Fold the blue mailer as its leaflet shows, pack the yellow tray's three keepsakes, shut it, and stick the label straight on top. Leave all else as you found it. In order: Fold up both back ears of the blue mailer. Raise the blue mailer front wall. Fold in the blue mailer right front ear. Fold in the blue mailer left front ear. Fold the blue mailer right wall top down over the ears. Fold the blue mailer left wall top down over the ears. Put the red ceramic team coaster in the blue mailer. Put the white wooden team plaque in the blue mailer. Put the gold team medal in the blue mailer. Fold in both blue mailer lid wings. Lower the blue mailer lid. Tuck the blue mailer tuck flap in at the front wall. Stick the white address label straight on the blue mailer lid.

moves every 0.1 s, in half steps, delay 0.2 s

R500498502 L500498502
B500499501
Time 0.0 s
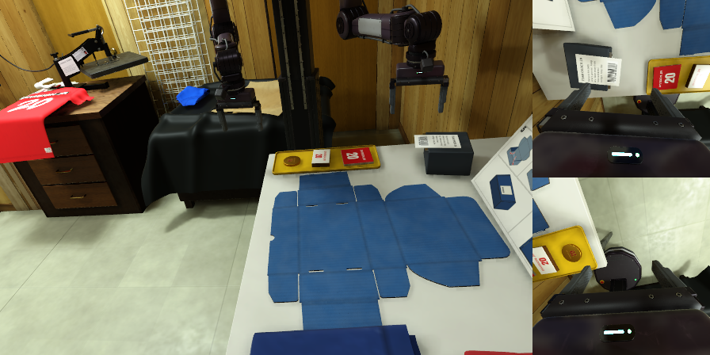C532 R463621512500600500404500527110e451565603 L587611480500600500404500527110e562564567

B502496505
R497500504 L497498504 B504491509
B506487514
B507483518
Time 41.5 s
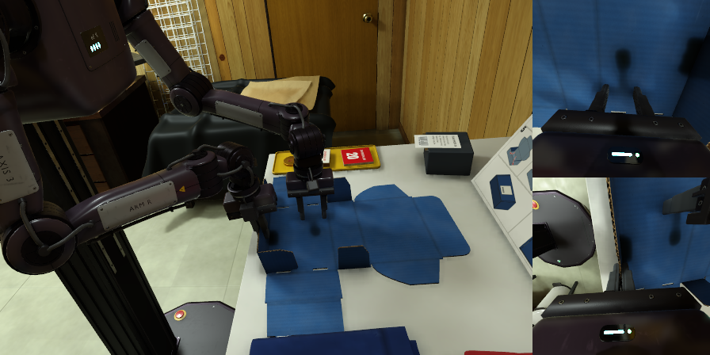C532 R477644409514599500599486494003e400579352 L508651430500600500400500507044e439574476

hold
L485476514498500500508
L475442530499500496500
L462432542500498490500
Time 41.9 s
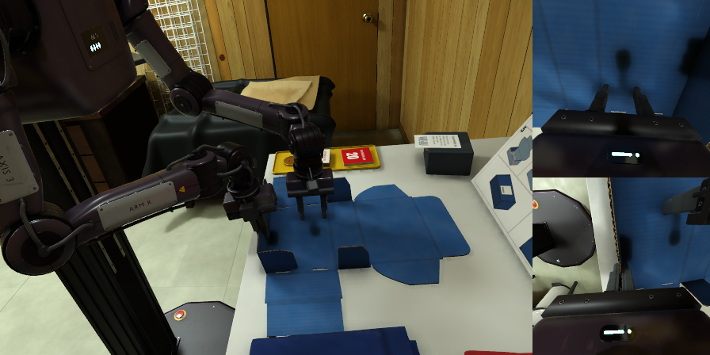C532 R477644409514599500599486495003e400579352 L507651431500600500400500507044e439574476

L443442549500498486500
L434446552501498484500
L432450551500500486500
L427462548500500490500
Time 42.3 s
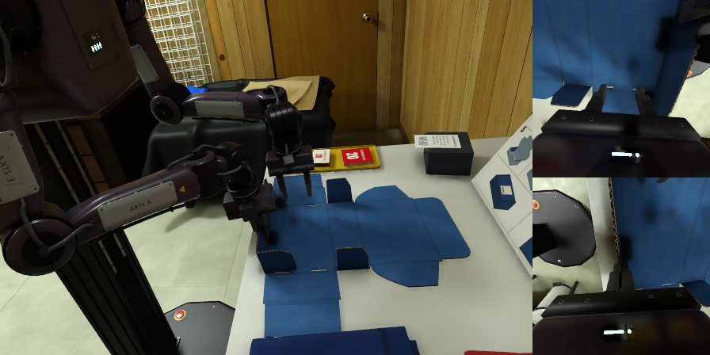C532 R477644409514599500599486494003e400579352 L498637440508600499401508507052e423579479

L421476545499498494500
L415488544
L414502542e417478557
L425526534502500500500e449466611
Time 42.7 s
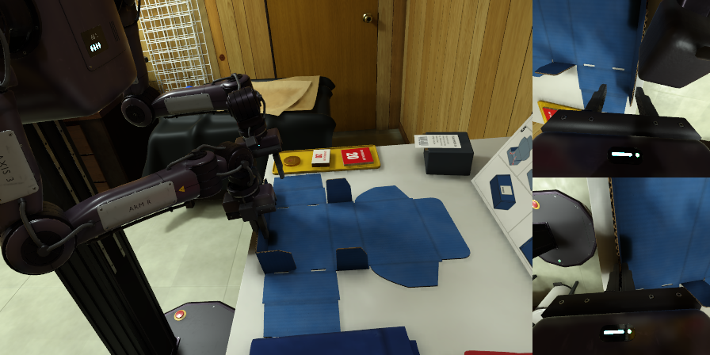C532 R477644409514599500599486494003e400579352 L481630450515599498401516506052e402580483

L441550522e496454643
L468568509e536458622
L496572501
L524546502
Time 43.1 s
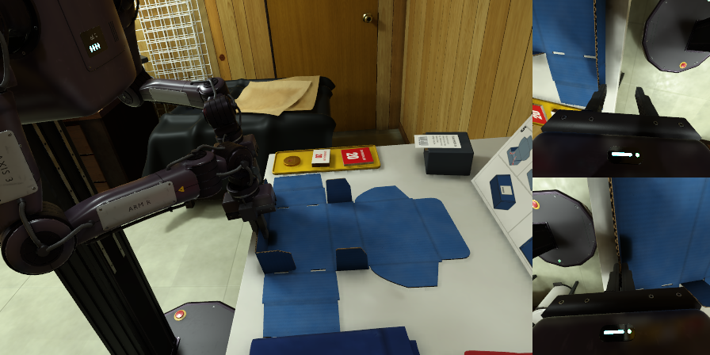C532 R477644409514599500599486494003e399579352 L466640456515599499401515506052e394570511

L544514501
L550498490
L548498480
L542498467
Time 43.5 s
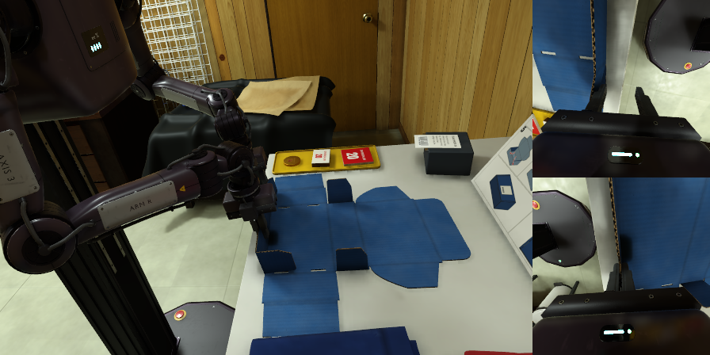C532 R477644409514599500599486493003e400580353 L473646457515599499401515506052e400571512

L532498457
L519498450
L506498450
R496502499500498500500 L494498454
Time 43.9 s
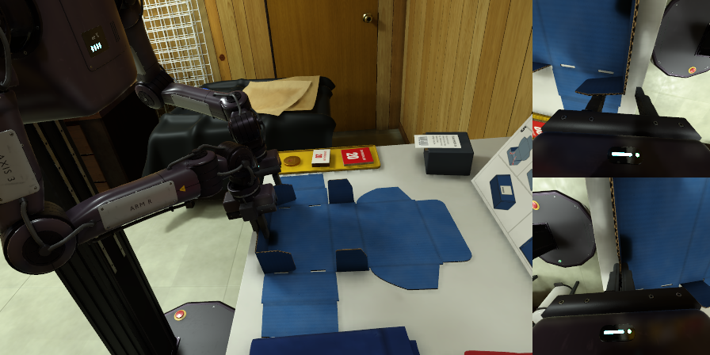C532 R477644409514599499599486493003e400579352 L482646449515599499401515506052e407575504

L485498459
L483496459
L484494461
L490496476
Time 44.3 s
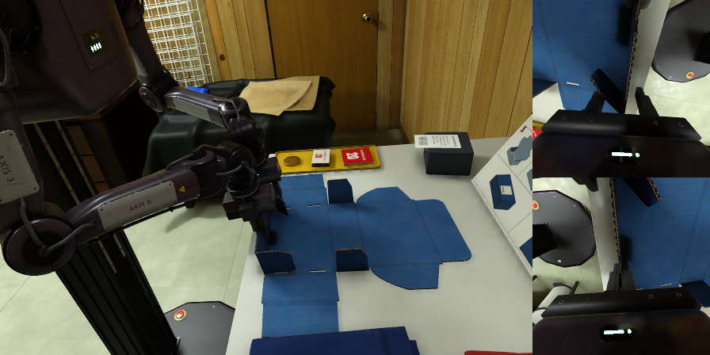C532 R477644409514599500599486493003e400579352 L480645439515599499401515506052e411577500

L495498491
hold
L498500500500500500462
hold
hold
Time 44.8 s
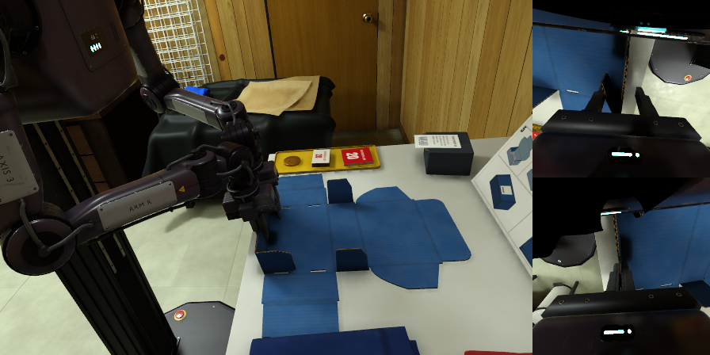C532 R477644409514599500599486493003e400579352 L479645435515599499401515506052e412577498

hold
hold
hold
hold
hold
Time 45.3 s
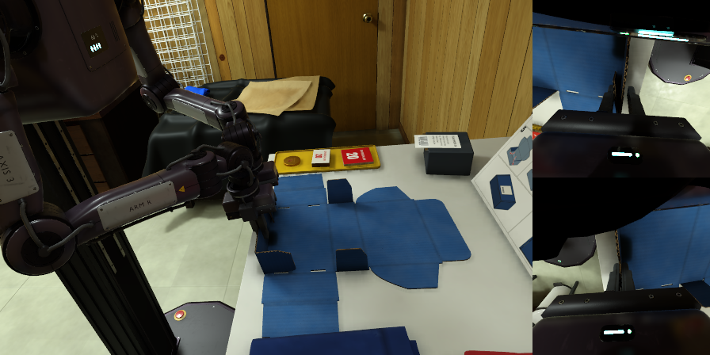C532 R477644409514599500599486494003e400579352 L479645435515599499401515506016e412577498

hold
hold
L498498500500500500532
hold
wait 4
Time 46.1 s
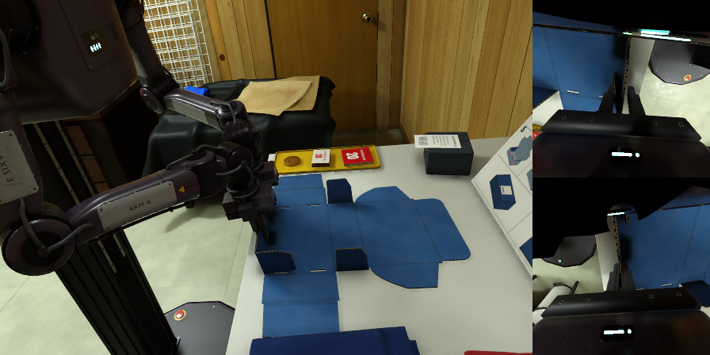C532 R477644409514599500599486494003e400579352 L479645435515599499401515506030e412577498

R498500500500500500537
hold
hold
hold
hold
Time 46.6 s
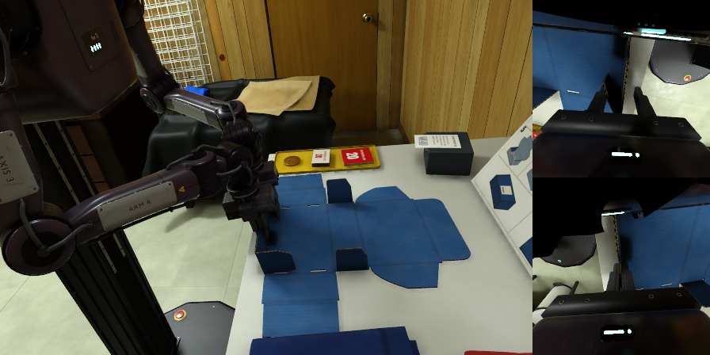C532 R477644409514599500599486494003e400579352 L479645435515599499401515506047e412577498

R500500500
hold
hold
R498498500 L500480500500502500506
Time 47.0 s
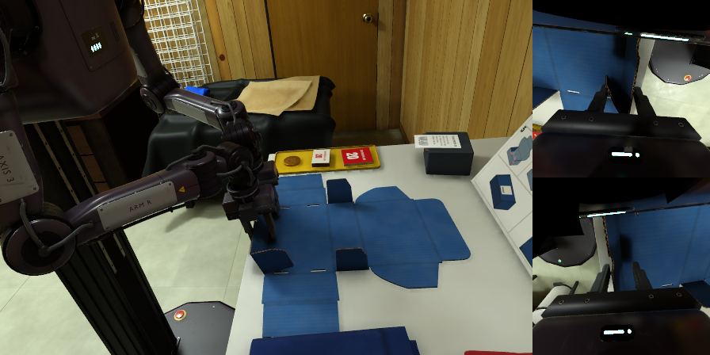C532 R477644409514599500599486494040e400579352 L479645435515599499401515506047e412577498

L502444500
L507422507
L515420519
R494472497500500500504 L527442521498488500497
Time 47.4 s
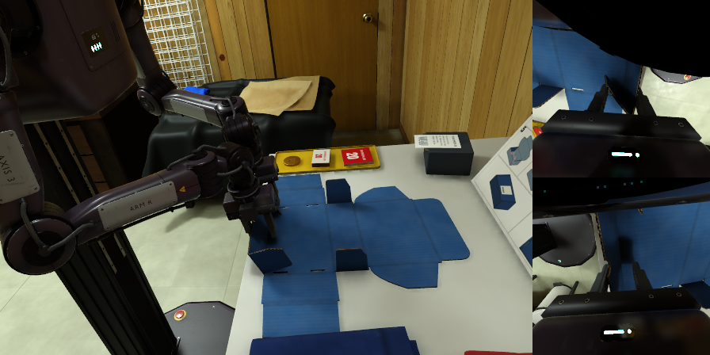C532 R477644409514599500599486494040e400579352 L480639435515599498401515507047e408578495

R489426492 L540474513494466499500
R496420485502510500500 L550494506492452499500
R516454478504528499500 L552498505492450499500
R531480475507544497500 L552498503490450498500
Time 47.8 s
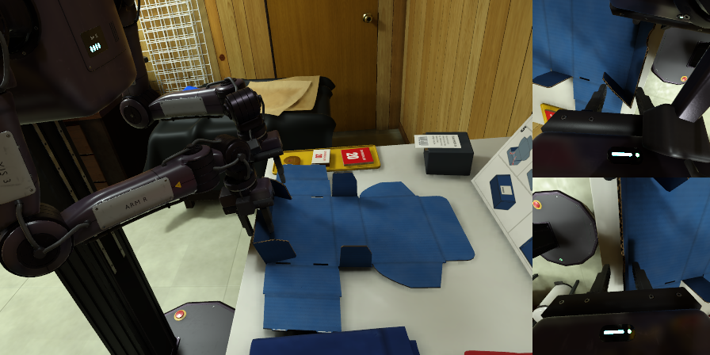C532 R476636408514599500599486494040e398579351 L486627438516599498401515495046e403580481

R540492470507550497500 L552498503490450496500
R542496467509550497500 L551496501492450497500
R544496469509550495500 L550496502490450496500
R542496471509550495500 L550496502490450496500
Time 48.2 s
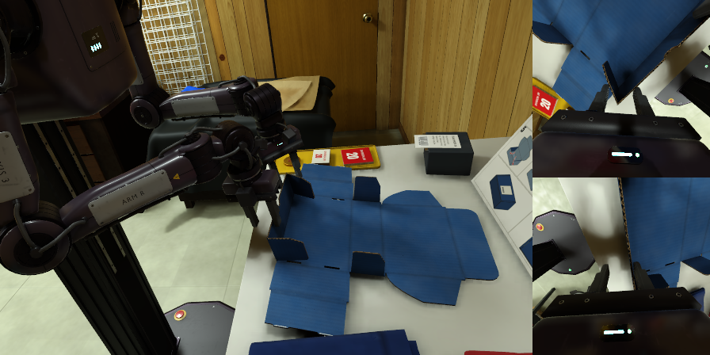C532 R482630403515599500592486465044e398580353 L497627440517598497411515457044e410580480

R542496469509550495500 L548498504490450498500
R542498469509550497500 L548498504490450500500
R544498469507550497500 L546502504492450501500
R544496469507550495500 L546504506493450505500
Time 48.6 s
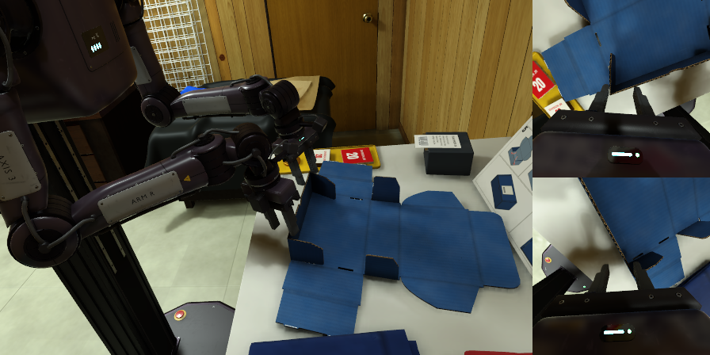C532 R492629396518598501572487431044e400580357 L509627440520598498435511425044e418580479

R542496469509550495500 L541508509492452509500
R537502472508550499500 L537508508492452509500
R532510479508550503500 L537508508494452509500
R529518485509550506500 L527506507497462508500
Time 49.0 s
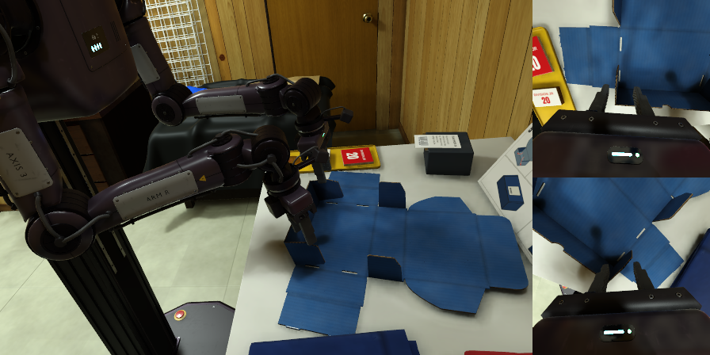C532 R502629389520598500539491409044e406580360 L520628442516599499468504405044e426578475

R529520485509550508500 L511502504497482504500
R522516490507538507500
R509506497504516503500
R498500500500504500500
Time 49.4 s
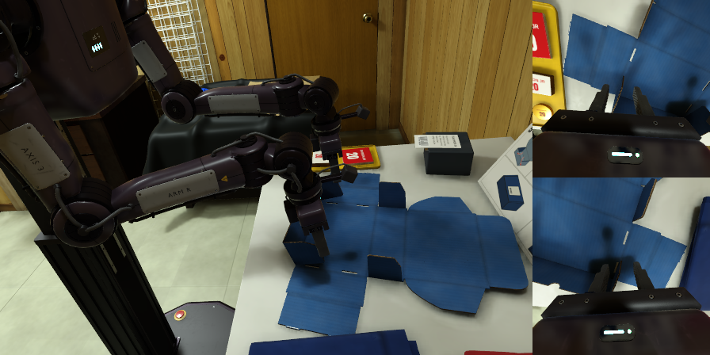C532 R510633385515599499501499400044e414580366 L526630443510599499494500400044e433576471

R496496499
hold
R524498504500502498500e532492518 L514500502500502500500
R567500513500508500500 L542500505500506500500
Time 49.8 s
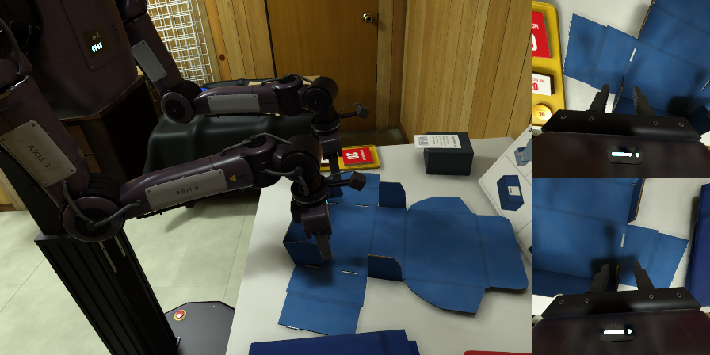C532 R511634385514599499494500400044e416579367 L525630443511599499494499400044e433576471

R570498518500508500500 L560500506500506500500
R535498510500504500500 L566498507500506500500
R504498501 L548496506500506498500
L516494501
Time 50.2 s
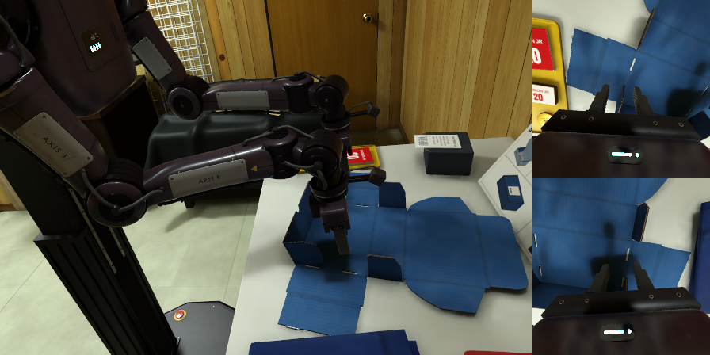C532 R522634387514599499489500401044e427576372 L534630444510599498491499400044e441573470

hold
hold
hold
hold
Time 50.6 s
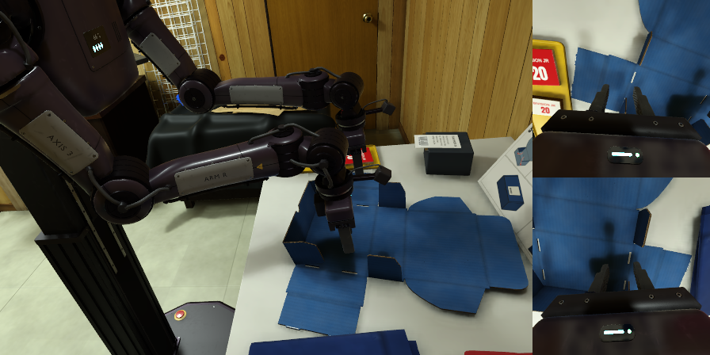C532 R522634387514599499489500401044e427576372 L540630445511599498488500401044e446570469

hold
R498500498 L498498500
hold
hold
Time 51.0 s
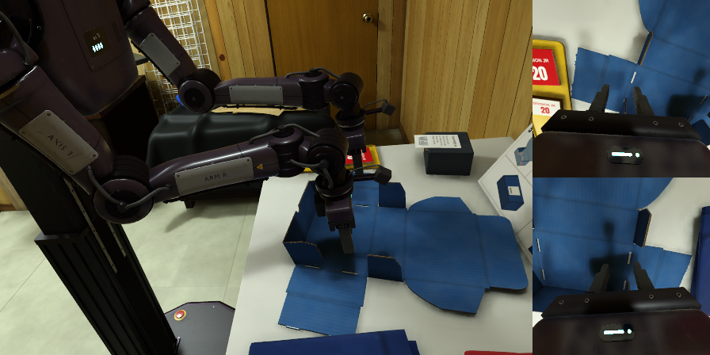C532 R523634387514599499489500401044e427576373 L540630445511599498488500401044e446570470

hold
hold
R492484511492480497500
R484468522487460494500
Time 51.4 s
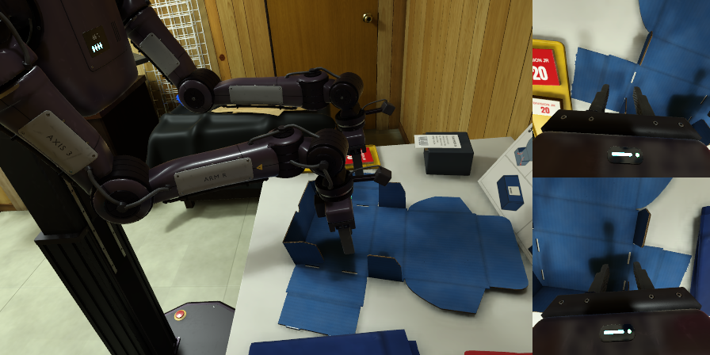C532 R523634387514599499489500401044e427576373 L540630445511599498488500401044e446570470

R480464525485454495500
R477470529485454495500
R472482532486452498500 L498500500
R463496536489450502500
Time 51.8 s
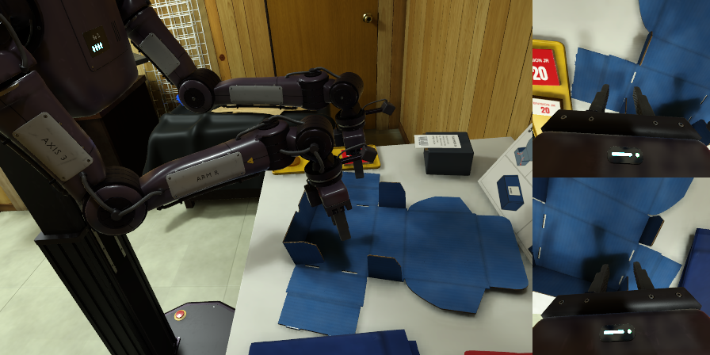C532 R520628392519598494517490402044e425577367 L540630445511599498488500401044e446570470

R461502538491452505500
R459502540491452505500
R461502538491452505500
R459502538491452503500
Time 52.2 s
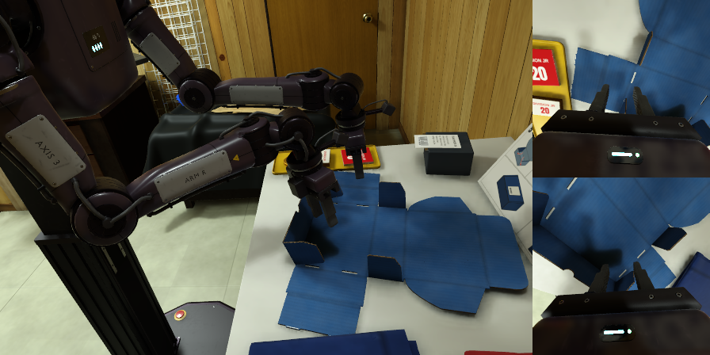C532 R512627400520598493552483416044e422578362 L540630445511599498488500401044e447570470

R459502538491452503500
R461502538491452505500
R461502538491452505500
R463506536491454503500
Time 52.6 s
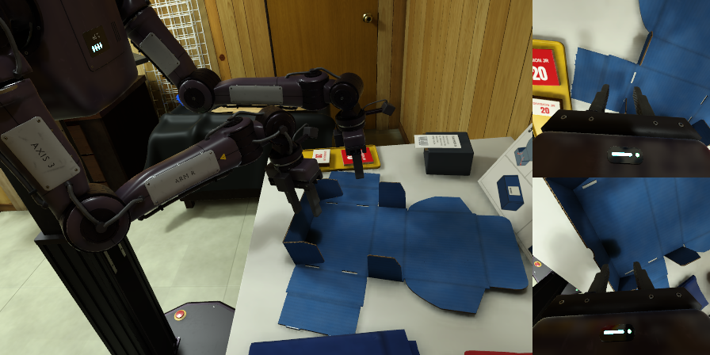C532 R503628408520598493579479443044e419579360 L540630445511599498488500401044e447570470

R481530519494472501500
R500554502
R511564496
R513560494
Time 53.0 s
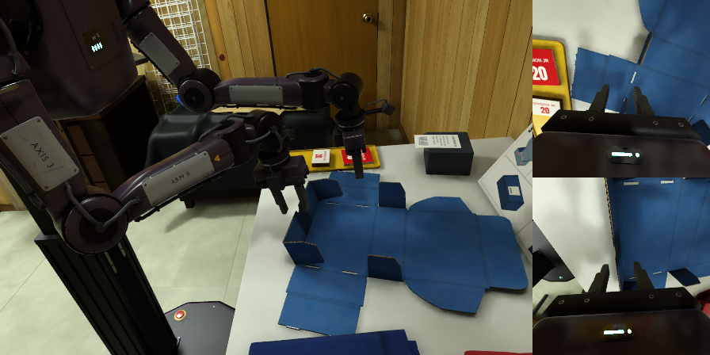C532 R498633414520598493592478467044e418579359 L540630445511599498488500401044e447570470

R509538495
R502516498500500500460
R498504500500500500460
R498498500502500500460
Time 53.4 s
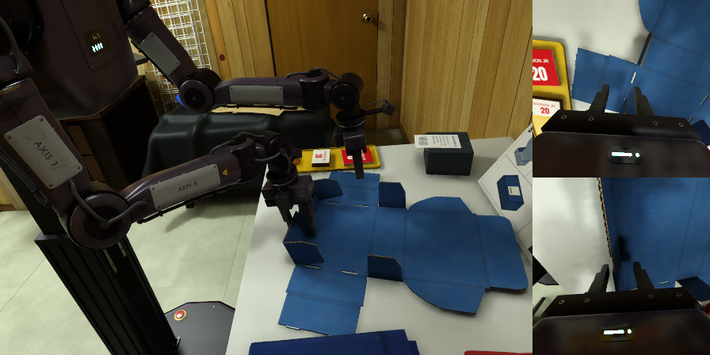C532 R500644413520598493592479467044e418579361 L540630445511599498488500401044e447570469

R498498500502500500460
hold
hold
R498498498
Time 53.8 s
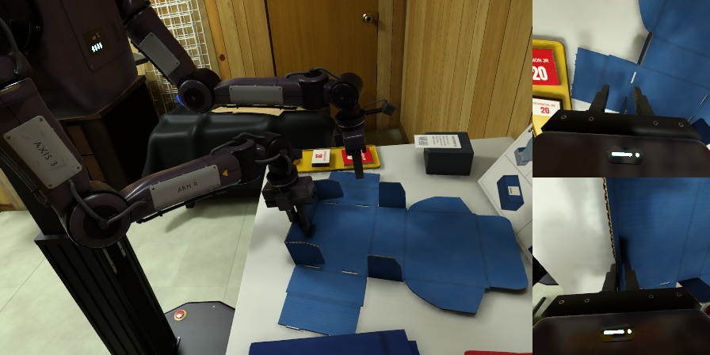C532 R500644413520598493592479467005e418579362 L540630445511599498488500401044e447570470

R492498497500498498500
R483498495500496498500
R469498493500492500500
R461498489500488500500
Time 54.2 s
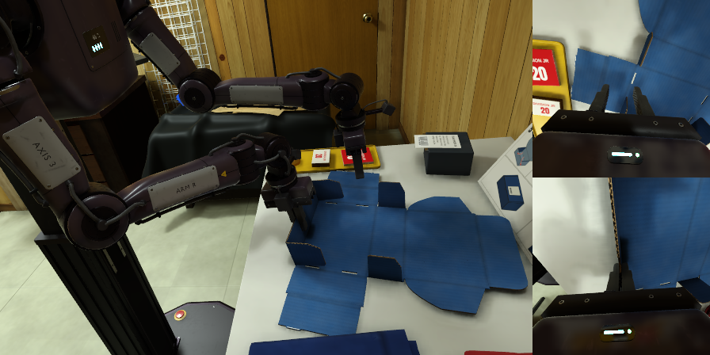C532 R499644413520598494592479468003e418579361 L540630445511599498488500401044e447570470

R453500490500486500500
R449500489500484500500
R447498489500482500500
R449498491500484500500
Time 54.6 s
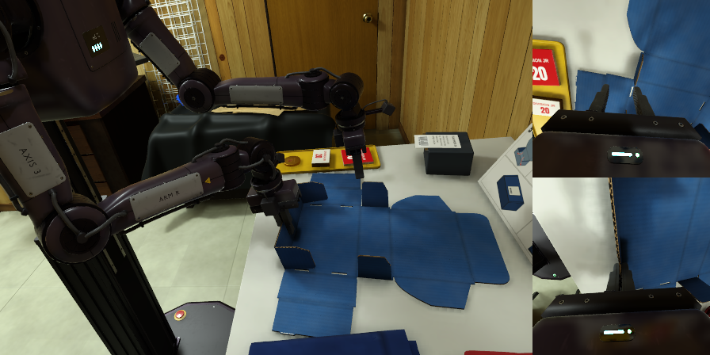C532 R489644410521598496595479479003e409579354 L540630445511599498488500401044e447570469

R455500492500486500500
R463500494500488502500
R472500497500492502500
R484500499500494500500
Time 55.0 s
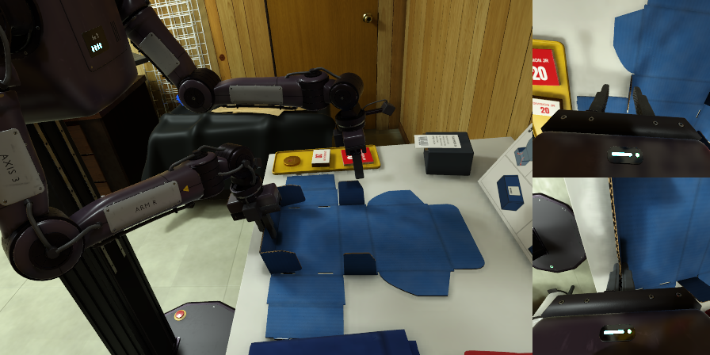C532 R480644409521598498597479489003e404579348 L540630445511599498488500401044e447570469

R490500500
R492498499500498500500
R494498499
hold
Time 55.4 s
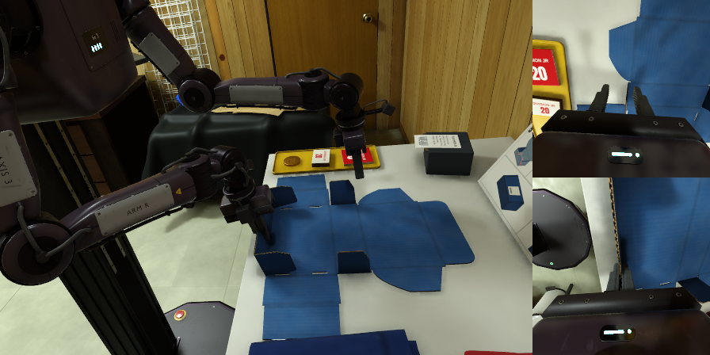C532 R477644408521598499597479492003e402578346 L540630445511599498488500401044e447570469

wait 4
R496498501
hold
hold
hold
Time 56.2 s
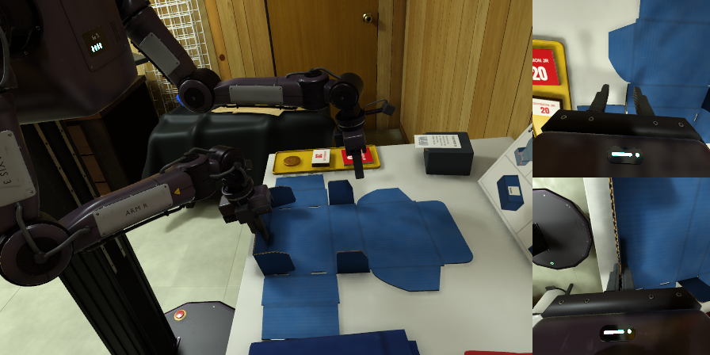C532 R476644408521598499597479493003e401578345 L540630445511599498488500401044e447570469

R498500500500500500540
R498500500500500500540
R498498500500500500540
R498498500500500500538
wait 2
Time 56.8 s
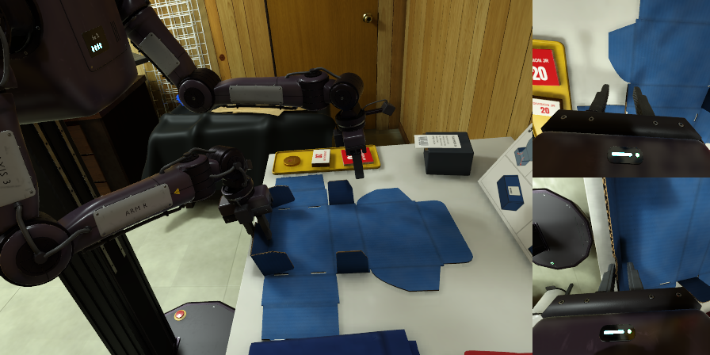C532 R476644408521598499597479493028e401578345 L540630445511599498488500401044e447570469

hold
hold
R496484501
R492456501
R486436500
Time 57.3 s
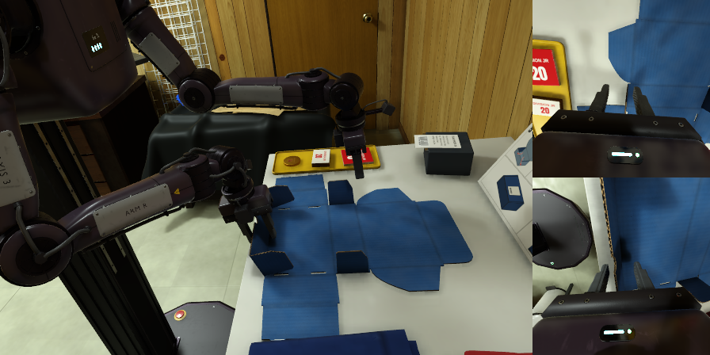C532 R476644408521598499597479493045e401578345 L540630445511599498488500401044e447570469

R486430500
R497444491502512500500
R520470479506534499500
R536490470510546500500
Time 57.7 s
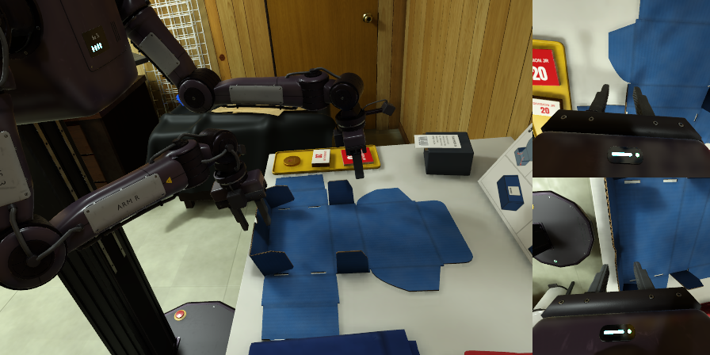C532 R474632408521598499597479493045e400578343 L540630445511599498488500401044e447570469

R540494466510550500500
R540494466510550500500
R542494467511550498500
R542498467511550498500
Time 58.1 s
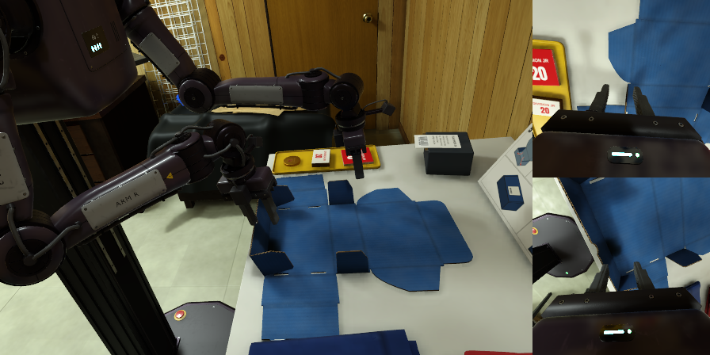C532 R481628402521598499590480462045e398578347 L540630445511599498488500401044e447570469

R544502467508550499500
R546504467508548499500 L492498499
R548504468511548498500 L478498496500498502500
R546502467511550498500 L468498495500496502500
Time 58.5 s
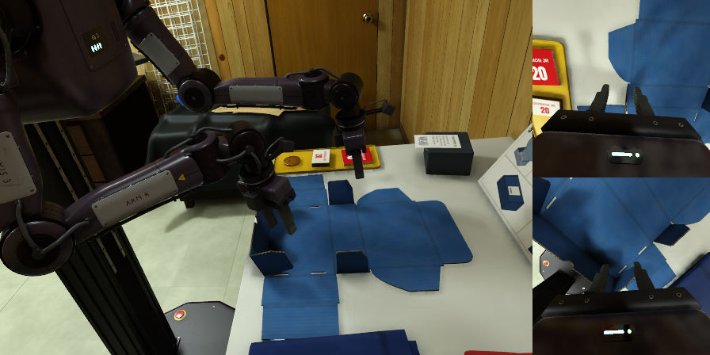C532 R491627395521598498569484429045e400580353 L540630445511599498488500401044e447570469

R544502467511550498500 L467498492
R542506471510550500500 L469500493502498500500
R536516480509548506500 L469500493502496500500
R529518487507544507500 L471500493
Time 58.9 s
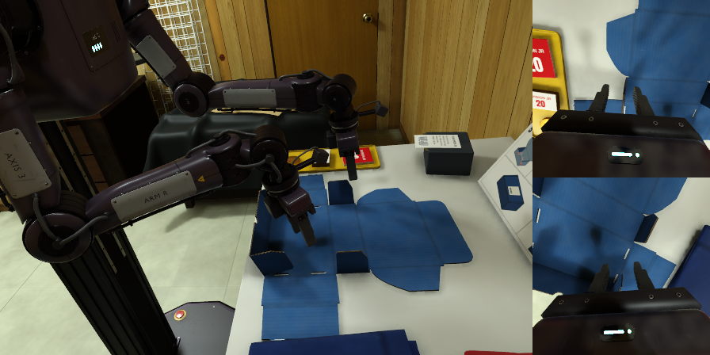C532 R502628387521598499537491407045e405580359 L535630443510599498490499401044e442573470

R522514490505538505500 L476500496
R516510491506530503500 L480498497500498500500
R512508492504522503500 L482498497
R507504495502514502500 L488498498
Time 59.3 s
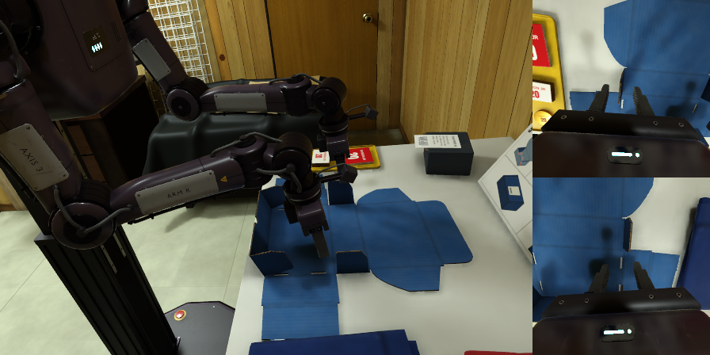C532 R509632384516599498504498400045e413580365 L529630442510599499492500400044e437575470

hold
hold
L498498500
hold
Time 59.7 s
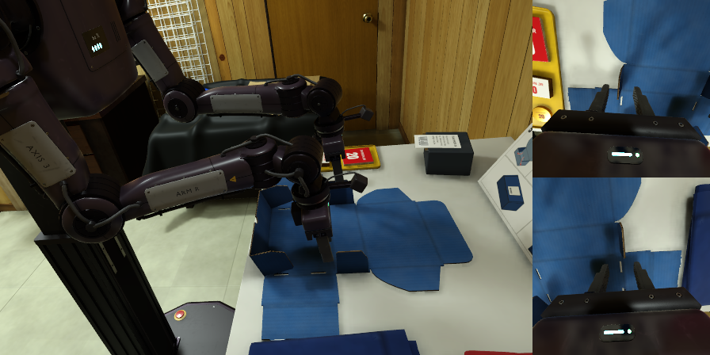C532 R511634383514599498492500400045e416579367 L527630441510599500492500400044e435576471

hold
R498500500
L496498499
hold
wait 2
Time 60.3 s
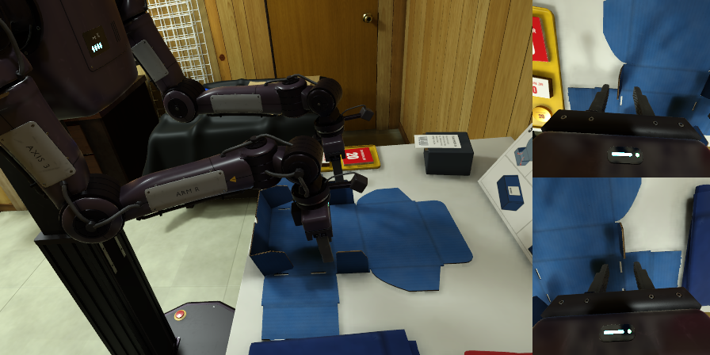C532 R511634383514599498492499400045e416579367 L527630441510599499492500400044e435576471

R502514500502500511500 L500532500501500516500
R504528499502500523500 L504566499501500531500
R508530499502500525500 L507570495501500531500
R506526499503500521500 L505558495502500527500
